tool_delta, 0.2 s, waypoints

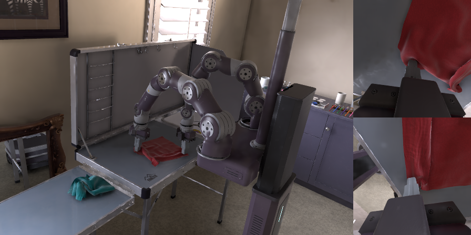R 127 767 1442, 5 100 -2, -67 5 74, 0. L -118 768 1426, -5 100 5, 90 7 -42, 0. Base. Camera 1580, 4 37 93, 99 -11 0

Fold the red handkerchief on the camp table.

R500499501500500500500 L501501504501501500500 B500500500
